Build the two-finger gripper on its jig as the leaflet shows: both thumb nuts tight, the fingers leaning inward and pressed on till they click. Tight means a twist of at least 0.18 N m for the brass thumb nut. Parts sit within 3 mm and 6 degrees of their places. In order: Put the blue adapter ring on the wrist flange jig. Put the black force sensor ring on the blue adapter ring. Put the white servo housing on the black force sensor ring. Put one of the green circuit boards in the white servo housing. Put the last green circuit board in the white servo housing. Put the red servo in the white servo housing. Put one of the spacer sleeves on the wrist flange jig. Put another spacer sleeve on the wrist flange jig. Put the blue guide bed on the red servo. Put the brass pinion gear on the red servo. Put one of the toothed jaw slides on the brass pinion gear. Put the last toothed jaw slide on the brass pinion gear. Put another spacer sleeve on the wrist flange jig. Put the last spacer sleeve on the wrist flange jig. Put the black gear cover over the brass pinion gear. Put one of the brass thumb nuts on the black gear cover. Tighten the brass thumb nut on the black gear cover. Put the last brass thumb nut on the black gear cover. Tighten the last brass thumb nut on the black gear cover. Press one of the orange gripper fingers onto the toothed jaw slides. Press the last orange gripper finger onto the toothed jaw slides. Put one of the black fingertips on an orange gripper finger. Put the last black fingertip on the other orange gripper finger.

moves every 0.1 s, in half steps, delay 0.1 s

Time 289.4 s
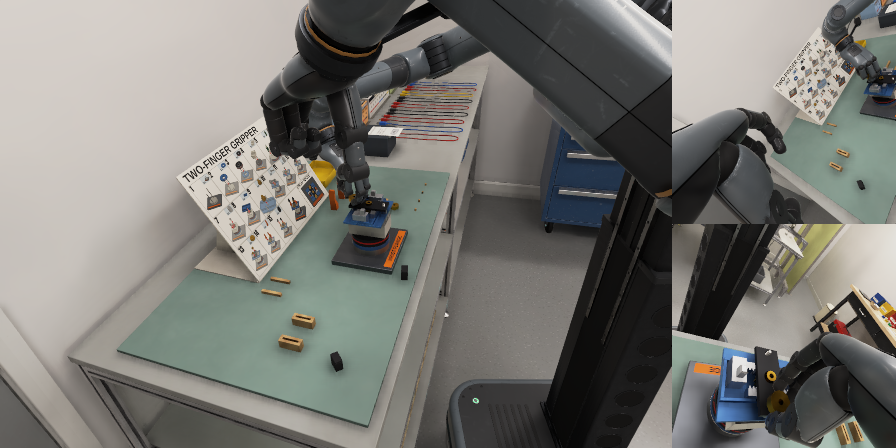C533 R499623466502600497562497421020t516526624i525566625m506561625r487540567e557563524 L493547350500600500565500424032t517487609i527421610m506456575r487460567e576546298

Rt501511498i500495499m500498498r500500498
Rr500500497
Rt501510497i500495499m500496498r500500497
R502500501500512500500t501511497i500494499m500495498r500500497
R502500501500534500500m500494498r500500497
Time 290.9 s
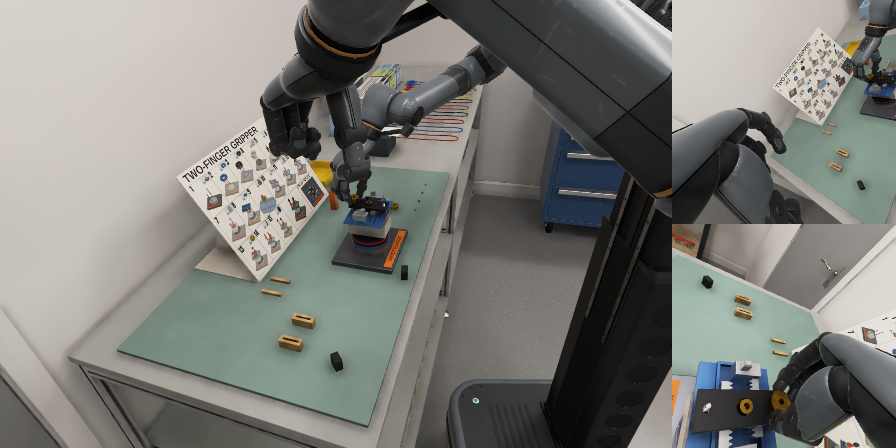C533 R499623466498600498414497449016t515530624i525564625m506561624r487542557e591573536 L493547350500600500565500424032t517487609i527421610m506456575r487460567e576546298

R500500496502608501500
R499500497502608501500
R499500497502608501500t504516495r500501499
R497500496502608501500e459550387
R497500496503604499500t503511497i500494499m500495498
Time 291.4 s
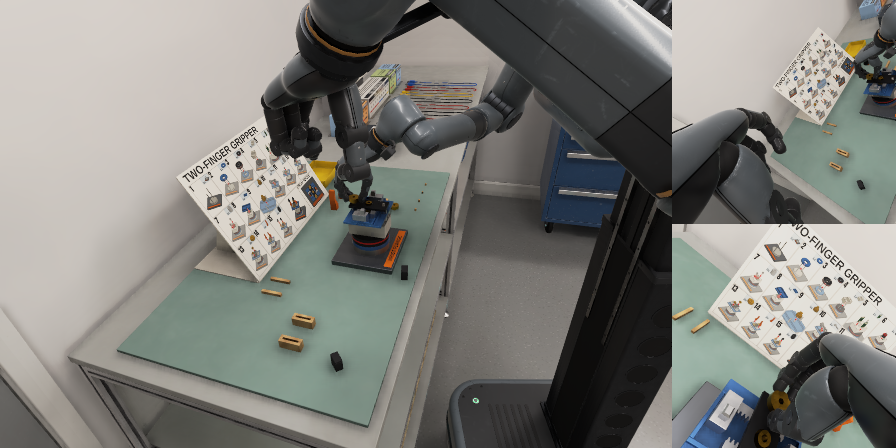C533 R499623466497600501411497545016t516530624i525564624m506561624r486543557e595596510 L493547350499600500565500424032t517487609i527421610m506456575r487460567e576546298

R497498496503584499500t500504500i500499500m500499500r500499501
R498498495503560499500t499500500i500501500m500501500
R499500497503530499500t500499500i500502500m500502500
R501500498500510500500t501499500i500502500
R501498498500502500500t501498500i500503500m500502500
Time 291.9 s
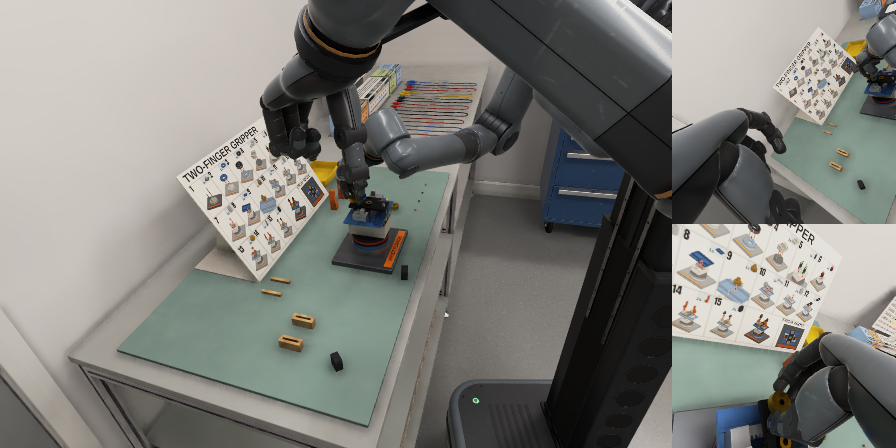C533 R499623465498600503449496586021t515527624i525565625m506563625r487542557e586601490 L493547350500600500565500424032t517487609i527421610m506456575r487460567e576546298

Rt501496500i500504500m500506500r500500502
Rt501497499i500502500m500506499r500499505
Rt501499500m500503500r500499505
R500500500500494500500r500499505
R500498500500474500500t501501500r500499504e508494533
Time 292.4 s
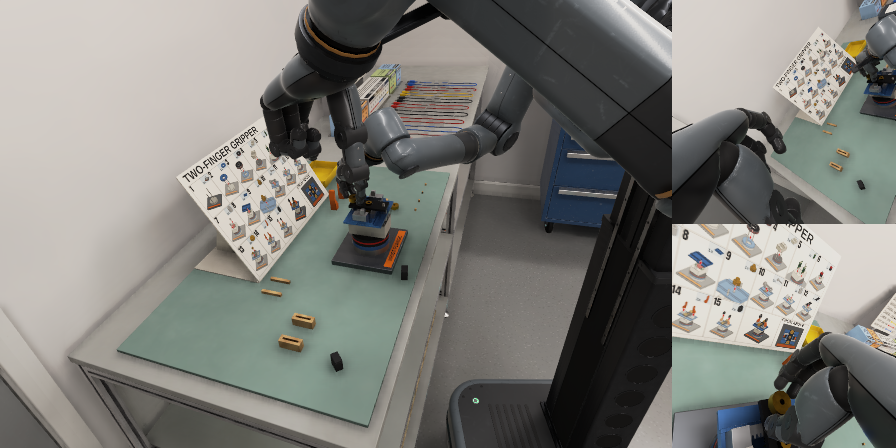C533 R499623465498600503448496585028t516524624i525569625m506569625r487541563e586601490 L493547349500600500565500424032t517487609i527421610m506456575r487460567e576546298

R502496501500450500500r500500503
R501496503500424500500r500500502
R501500503500402500500
R501500503500392500500r500500501e540454615
R502498501498392499500
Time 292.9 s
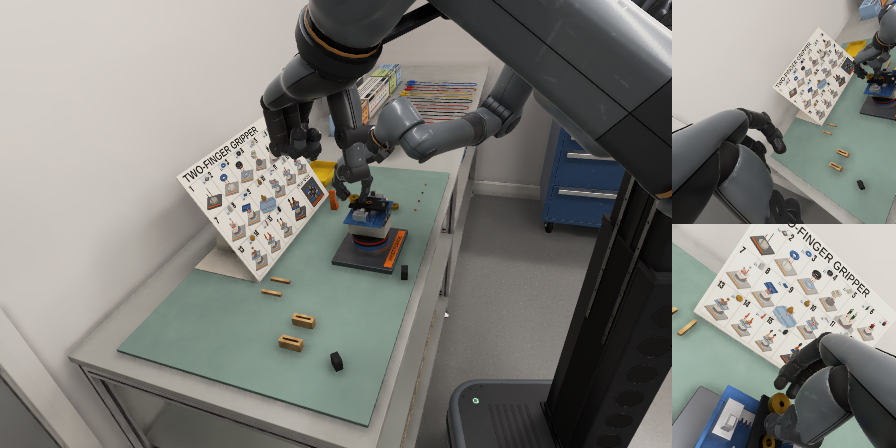C533 R499623465497600502404496527027t517525624i525569625m506569625r487540566e594594513 L493547350499600500565501424032t517487609i527421610m506456575r487460567e576546298

R502498501498392499500
R501498503497394501500
R499498502497398501500
R499500502498400499500
R498500504498402499500
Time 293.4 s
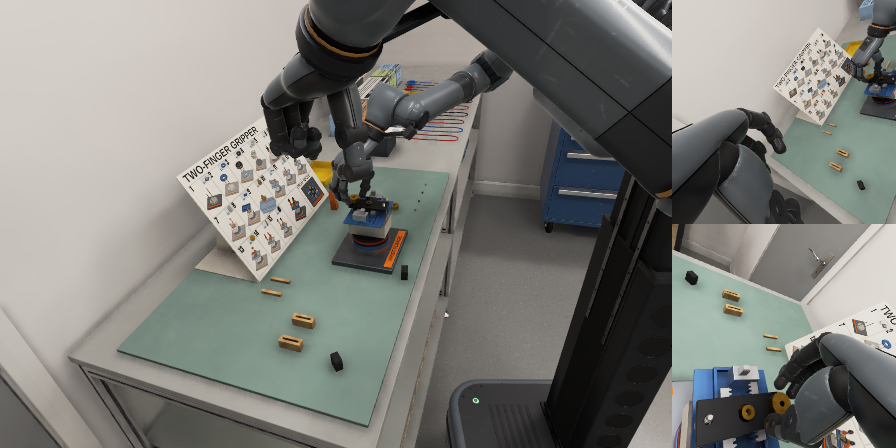C533 R499623465497600499419497442027t517525624i525569625m506569625r487540567e593577533 L493547350499600500565501424032t517487609i527421610m506456575r487460567e576546298

R496498505498404499500
R496496503498402499500e427464496
R497496501497396496500
R499496497497392496500
R497496496498392499500
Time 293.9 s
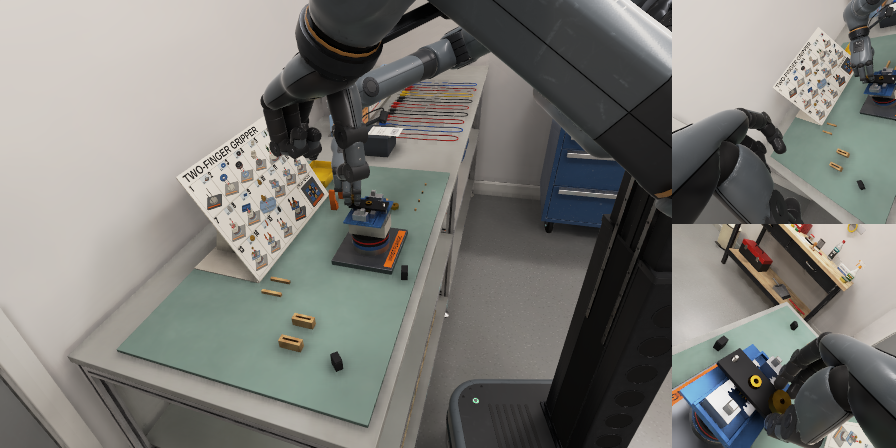C533 R499622466499600497509497400027t517525624i525569625m506569625r487540567e570562534 L493547350499600500565500424032t517487609i527421610m506456575r487460567e576546298

R499500497498406499500
R499502497499428497500t500501500i500499500m500498500
R500502500501458498500t500505500i500495500m500494500
hold
R502500501501496498500t500502500i500495500m500494500
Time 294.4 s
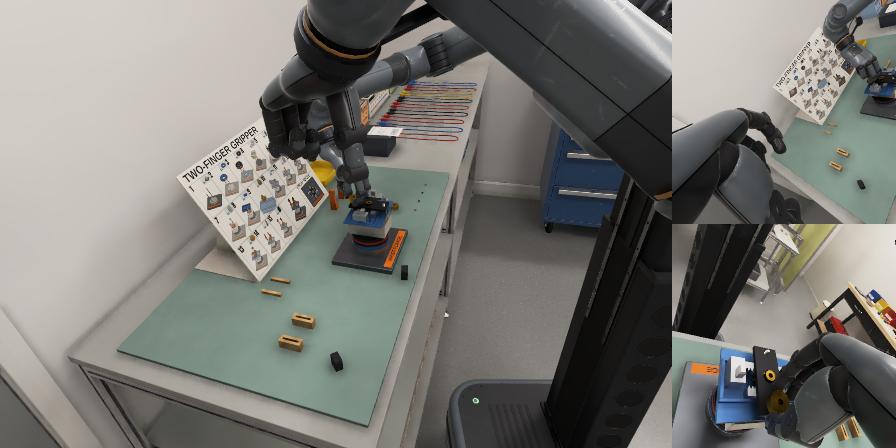C533 R499623466501600496560496420022t517527624i525566625m506565625r487540567e557563525 L493547349500600500565500424032t517487609i527421610m506456575r487460567e576546298

Rt500499500i500499500m500494500
Rm500497500
Rt501507498i500497499m500498498r500500499
Rt501514496i500494498m500496497r500500497
R499500502500502500500t501512498i500495499m500497498
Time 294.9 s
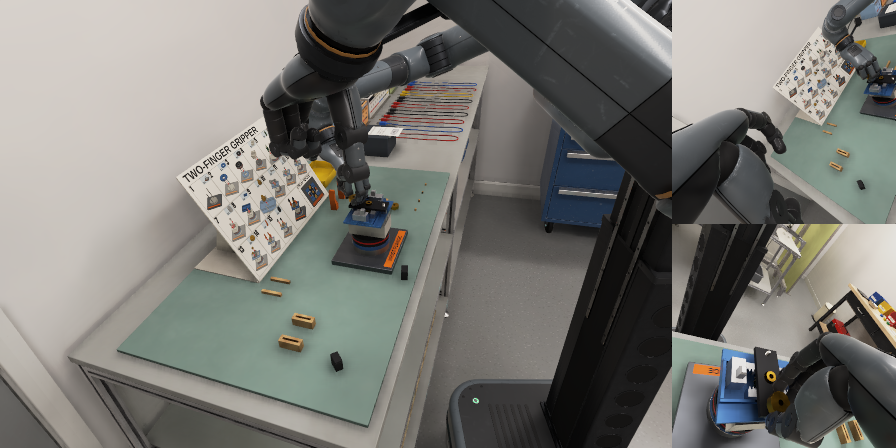C533 R499623466502600497561496421018t517528623i525564625m506561625r487540566e557563525 L493547349500600500565501424032t517487609i527421610m506456575r487460567e576546298

R500498500500518500500t501511497i500495498m500496498r500500497
R502498501500540500500t502511497i499494498m500495498r500500497
R502500501502566501500t502512497r500500497
R502500501502590501500r500500497
R502500501499604502500t502514496i499492498m500494497r500500497e583490553
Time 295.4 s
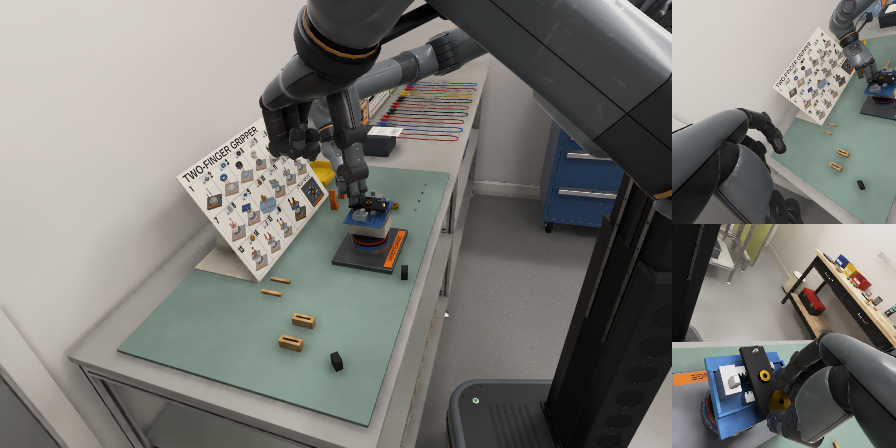C533 R499623466501600497517497402017t516529623i525564624m506561624r487540561e568563533 L493547350500600500565500424032t517487609i527421610m506456575r487460567e576546298

R502500501499604502500t502515496m500493497
R502500501499600502500r500501498
R503500499499596502500i499491498
R504500497499594502500r500501499e568550493
R502500496499596502500t503515496r500501499
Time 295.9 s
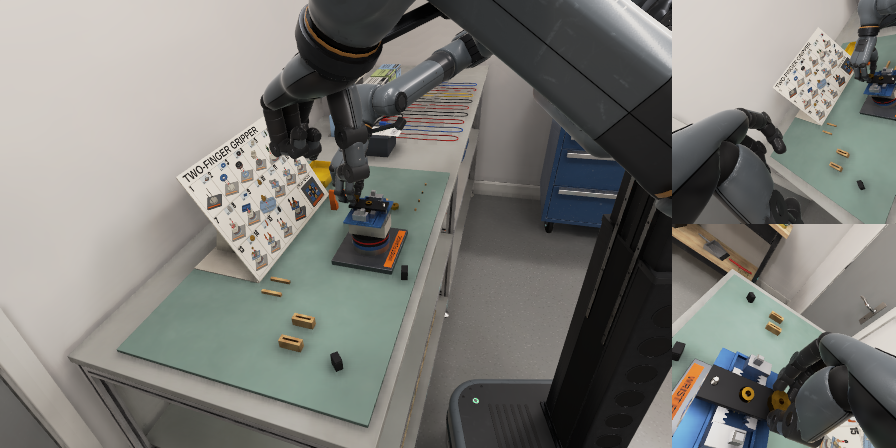C533 R499623466498600498431497428016t516529623i525563625m506561624r487541558e586566539 L493547350500600500565500424032t517487609i527421610m506456575r487460567e576546298

R502500496499600502500
R502500496501602503500
R502500496502608501500
R500500496502610501500
R500500496502608501500
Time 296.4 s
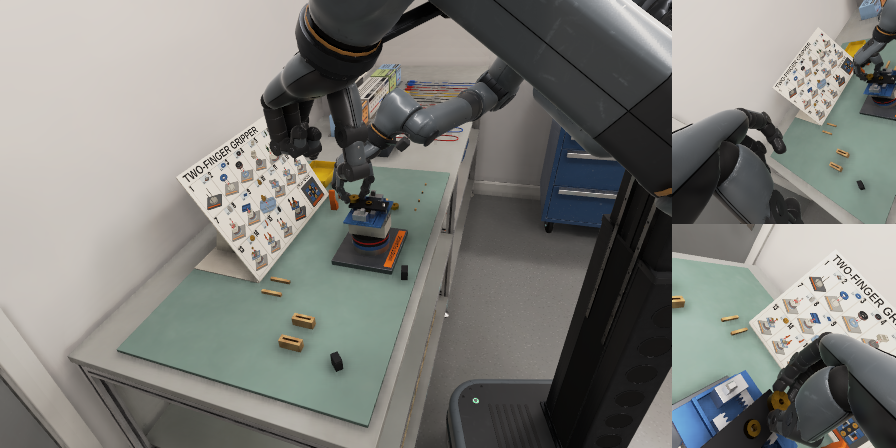C533 R499623466497600499400497507016t516529623i525564625m506561624r487542557e595586524 L493547350500600500565500424032t517487609i527421610m506456575r487460567e576546298

R499500497502608501500e460552390
R499498497503602499500t502511497i500494498m500496498
R500498496503582499500t501503499i500498499m500499499
R500498496503560499500t500499500i500501500m500501500
R499498497503532499500t500499500i500501500m500501500
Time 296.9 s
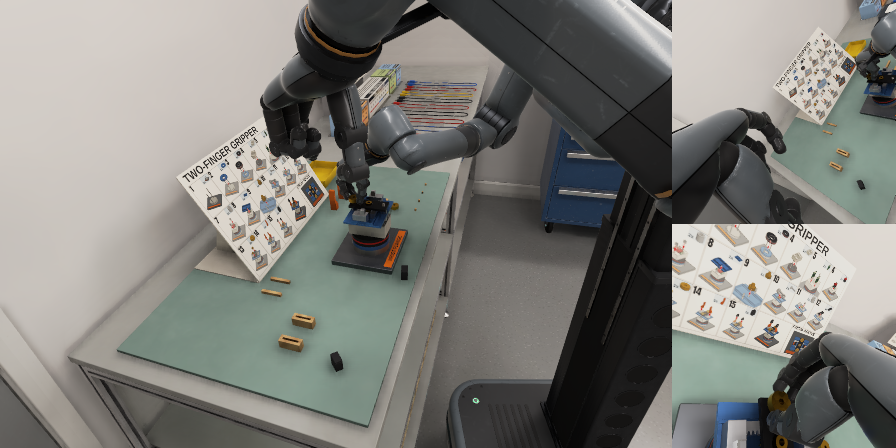C533 R499623465498600503446497584019t516528623i525564625m506562624r487542557e586600493 L493547350500600500565500424032t517487609i527421610m506456575r487460567e576546298

Rt500498500i500502500m500501500
Rt501498500i500502500m500502500
Rt501496500i500504500m500503499
Rt500498500
R500500500500494500500t500499500m500503500r500499502
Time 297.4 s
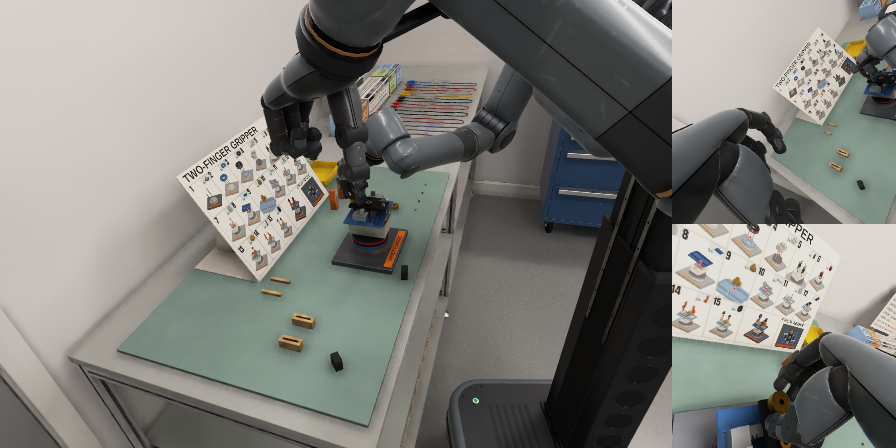C533 R499623465498600503450496586026t516524624i525568625m506566624r487542557e585600491 L493547350499600500565500424032t517487609i527421610m506456575r487460567e576546298

R500498500500474500500t500501500r500499505
R500496500500450500500t501501500r500499505e521490557
R501496503500422500500i500499500r500499506
R503498504498402499500m500501500r500499505
R504500502498394499500e543450614
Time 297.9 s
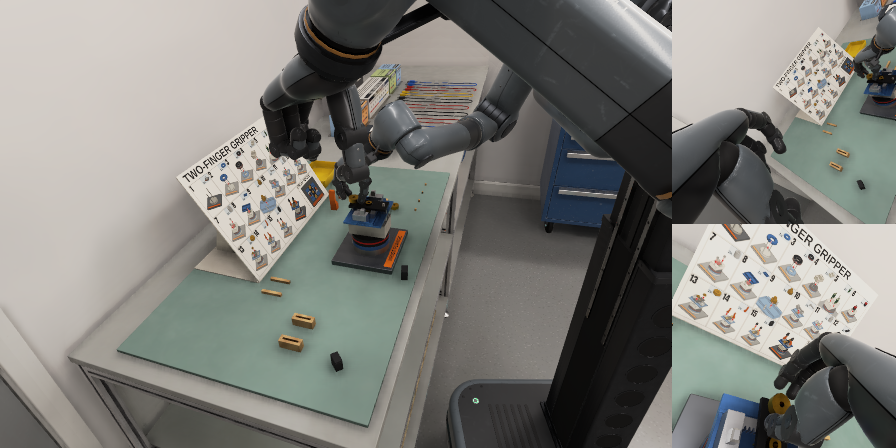C533 R498623465497600503416496555027t517525623i526569625m506568624r487540564e589598503 L493547349500600500565501424032t517487609i527421610m506456575r487460567e576546298

R502498501497392501500r500500502
R499498502497392501500
R499500502497394501500
R499498502498396499500
R499498502498400499500
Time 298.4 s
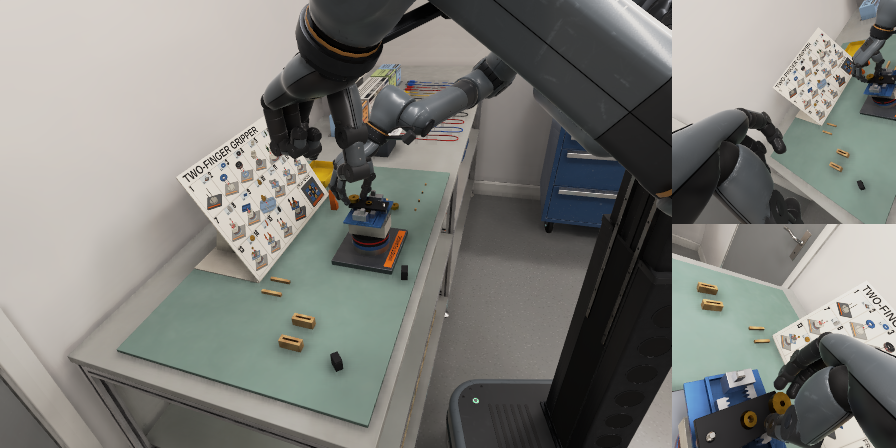C533 R499623465497600499409497458027t517525623i525568625m506569624r487540567e594580530 L493547350499600500565501424032t517487609i527421610m506456575r487460567e576546298

R498498504498404499500
R496498505498408499500
R496496505498406499500e433464496
R497496501498400499500
R499496497496396498500
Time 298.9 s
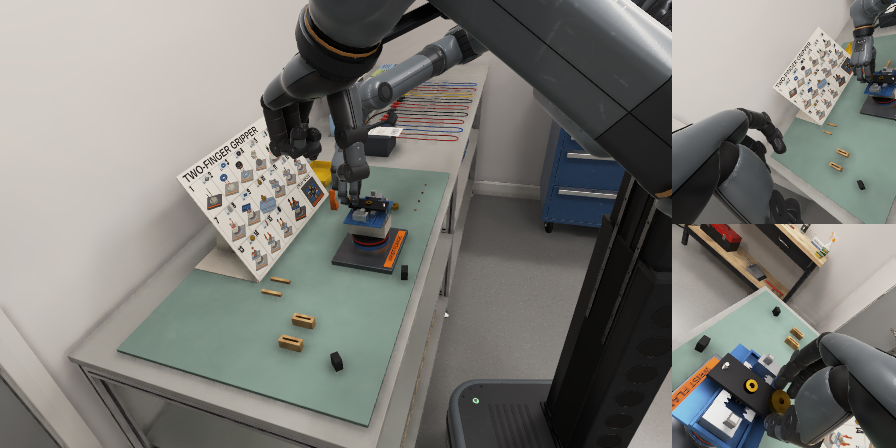C533 R499623466498600498477498403027t517525623i525568625m506569624r487540567e578560539 L493547350499600500565501424032t517487609i527421610m506456575r487460567e576546298

R497496496498394499500
R496498498499404497500
R498502499499424497500
R501502498501452498500t500505500i499494500m500495500
R501500498501478498500
